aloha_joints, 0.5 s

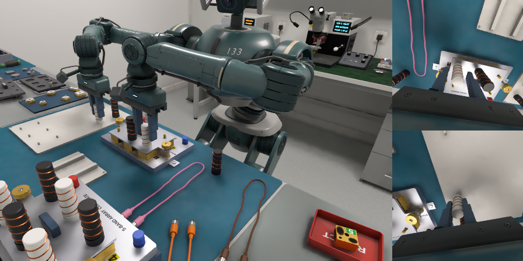R joints 106 56 -99 111 -80 91 -126, 423 -245 46, 0 -1 -100, 0 -100 1, 22. L joints 100 18 -86 91 -80 97 -106, 447 26 87, 0 0 -100, 1 -100 0, 42. Torso joints 272. Base. Camera 823 506 430, -67 -56 -49, -65 76 3
[1.753, 0.317, -1.495, 1.590, -1.396, 1.694, -1.843, 0.38, 1.851, 0.982, -1.729, 1.941, -1.402, 1.592, -2.198, 0.20, 0.272, 0.000, 0.000, 0.000]

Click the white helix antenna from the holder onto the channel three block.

[1.791, 0.311, -1.468, 1.565, -1.361, 1.737, -1.852, 0.38, 1.876, 0.933, -1.699, 1.896, -1.342, 1.643, -2.188, 0.00, 0.272, 0.000, 0.000, 0.000]
